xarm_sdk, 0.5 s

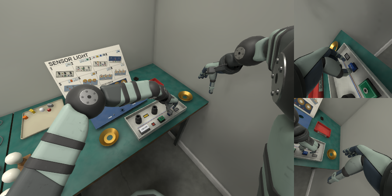R 503 -274 258, 0 0 -100, 100 0 0, 81, tips 13 -10 103, 18 89 104, 3 90 105, -11 90 102. L 543 -167 46, 1 -1 -100, -53 85 -1, 17, tips 13 -19 104, 13 -60 105, 5 -37 62, -8 -34 55. Base. Head -3 45. Camera 135 -6 559, 70 -4 -71, -6 -100 0
right.set_servo_cartesian([502.7, -273.6, 258.4, -179.9, 0.0, 90.0])
right.set_gripper_position(850)
right.move_thumb(12.5, -10.3, 103.3)
right.move_index(17.8, 89.0, 104.3)
right.move_middle(3.3, 89.6, 105.3)
right.move_ring(-10.6, 89.9, 102.2)
left.set_servo_cartesian([543.0, -166.8, 45.9, -179.3, 0.4, -147.7])
left.set_gripper_position(175)
left.move_thumb(13.2, -19.1, 104.3)
left.move_index(13.0, -59.8, 104.9)
left.move_middle(5.3, -36.8, 62.1)
left.move_ring(-8.1, -34.0, 55.3)
base.move(0.0, 0.0, 0.0)
head.move(-3.5, 45.1)

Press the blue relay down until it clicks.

right.set_servo_cartesian([502.4, -273.9, 258.4, -179.9, -0.1, 90.0])
left.set_servo_cartesian([552.5, -183.4, 27.4, -179.6, 0.0, -147.7])
left.set_gripper_position(177)
left.move_thumb(12.9, -19.6, 104.3)
left.move_index(13.0, -59.7, 104.9)
left.move_middle(5.3, -37.0, 61.7)
left.move_ring(-8.2, -33.6, 54.5)
base.move(-0.1, -0.2, 0.0)
